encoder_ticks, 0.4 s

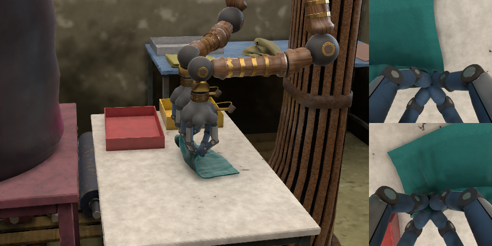R joints -28 18 -35 71 10 -86 10, 427 219 101, 0 0 -100, 63 78 0, 11, tips 0 -17 174, 14 -2 172, -1 13 172, -13 0 172. L joints -38 -20 45 103 14 -89 -45, 408 394 101, 0 0 -100, -78 63 0, 8, tips 0 15 174, 13 1 173, -3 -13 173, -8 0 170. Torso joints 687. Base. Camera 603 2006 808, -8 -93 -35, -100 9 1
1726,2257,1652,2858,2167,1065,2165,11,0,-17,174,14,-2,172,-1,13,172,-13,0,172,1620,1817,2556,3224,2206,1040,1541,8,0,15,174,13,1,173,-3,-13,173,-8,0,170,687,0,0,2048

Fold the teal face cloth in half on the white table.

1735,2272,1647,2840,2177,1070,2105,0,0,2,161,-14,0,152,0,-15,152,15,0,151,1634,1824,2549,3223,2200,1036,1582,0,0,-4,161,-17,0,150,0,17,150,16,0,152,687,0,0,2048
